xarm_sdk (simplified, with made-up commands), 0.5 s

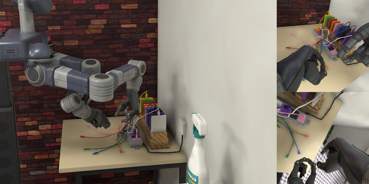R 414 -200 191, -74 7 -67, 61 -36 -71, 14, tips 15 26 125, 15 67 125, 6 43 74, -10 40 66, -22 39 60. L 367 -177 137, 64 -23 -73, -25 -96 8, 0, tips 17 -40 106, 20 -51 108, 6 -44 69, -10 -41 61, -22 -40 55. Base. Camera 104 -1763 739, 24 94 -26, 97 -25 -1
right.set_servo_cartesian([413.9, -200.1, 191.5, -133.3, 12.8, 72.9])
right.set_gripper_position(122)
right.move_thumb(15.1, 26.5, 124.7)
right.move_index(15.5, 67.1, 125.5)
right.move_middle(6.2, 43.4, 74.2)
right.move_ring(-9.8, 40.3, 66.2)
right.move_little(-21.6, 38.9, 59.6)
left.set_servo_cartesian([366.8, -176.7, 137.2, 173.5, -42.5, -10.1])
left.set_gripper_position(0)
left.move_thumb(17.5, -39.8, 105.8)
left.move_index(19.8, -51.5, 107.6)
left.move_middle(6.0, -44.2, 68.6)
left.move_ring(-9.6, -41.0, 61.0)
left.move_little(-21.6, -40.3, 54.9)
base.move(0.0, 0.0, 0.0)

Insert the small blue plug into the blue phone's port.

right.set_servo_cartesian([442.9, -152.2, 198.1, -138.0, -5.4, 70.9])
right.set_gripper_position(56)
right.move_thumb(15.3, 33.2, 123.5)
right.move_index(15.7, 61.6, 124.2)
right.move_middle(6.2, 43.4, 73.2)
right.move_ring(-9.8, 40.3, 64.5)
right.move_little(-21.0, 38.9, 58.6)
left.set_servo_cartesian([297.0, -151.3, 81.6, 187.4, -35.3, -5.6])
left.set_gripper_position(103)
left.move_thumb(17.4, -28.3, 106.9)
left.move_index(17.4, -65.3, 107.7)
left.move_middle(6.1, -43.5, 74.1)
left.move_ring(-9.6, -41.0, 64.4)
left.move_little(-21.0, -39.0, 58.9)
